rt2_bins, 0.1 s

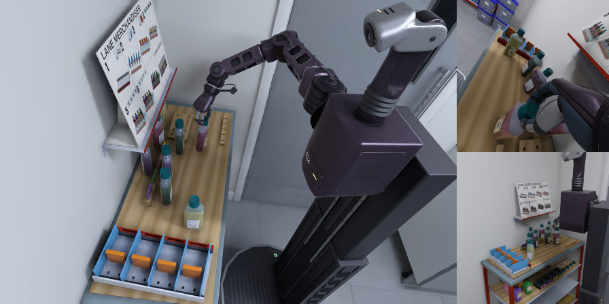R 367 -435 190, 1 1 -100, 63 77 1, 27, tips 13 18 104, 20 58 105, 5 58 105, -8 36 47, -18 36 43. Base. Camera 447 432 954, -15 -66 -73, -99 10 12

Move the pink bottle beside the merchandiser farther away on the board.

0 128 127 126 128 128 128 216 128 128 128 128 128 128 128 128 128 128 128 128 128 128 128 128 128 128
